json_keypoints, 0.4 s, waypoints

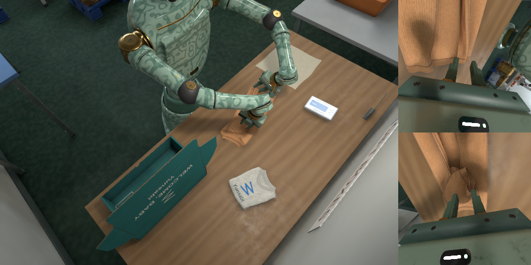R 551 -54 58, -24 -6 -97, 95 21 -25, 30. L 454 164 43, -59 -13 -80, -78 -16 60, 28. Base. Camera 898 -588 1128, -39 29 -87, 71 70 -9
{"right": {"points": [580.7, -46.8, 174.2, 527.8, -59.4, 64.4, 575.0, -49.2, 51.8]}, "left": {"points": [524.5, 179.7, 138.6, 435.6, 160.1, 56.9, 473.0, 167.7, 28.3]}, "base": [0.0, 0.0, 0.000]}

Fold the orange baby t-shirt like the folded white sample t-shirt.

{"right": {"points": [544.9, -46.1, 234.7, 515.5, -48.6, 114.9, 573.3, -45.5, 114.6]}, "left": {"points": [541.2, 183.3, 206.8, 468.7, 170.3, 107.8, 521.5, 174.9, 85.2]}, "base": [0.2, 0.1, 0.000]}
